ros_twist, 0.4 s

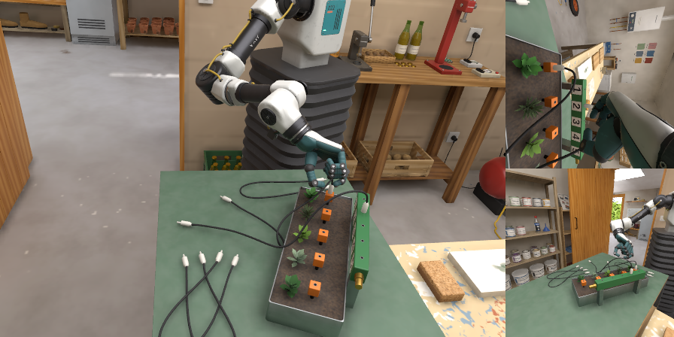R 541 -404 180, 69 -23 -69, 32 95 0, 10, tips 17 29 107, 18 65 108, 7 43 74, -10 41 66, -21 39 60. Base. Camera 1024 -1020 701, -66 52 -54, 57 82 9

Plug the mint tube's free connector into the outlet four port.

twist: {linear: {x: -0.088, y: -0.066, z: -0.005}, angular: {x: 0.12, y: 0.38, z: -0.97}}
gripper: {position: 0.011}
thumb: {thumb_x: 0.000, thumb_y: 0.000, thumb_z: 0.000}
index: {index_x: 0.000, index_y: 0.000, index_z: 0.000}
middle: {middle_x: 0.000, middle_y: 0.000, middle_z: 0.000}
ring: {ring_x: 0.000, ring_y: 0.000, ring_z: 0.000}
little: {little_x: 0.000, little_y: 0.000, little_z: 0.000}
cmd_vel: {linear: {x: 0.000, y: 0.000}, angular: {z: 0.000}}
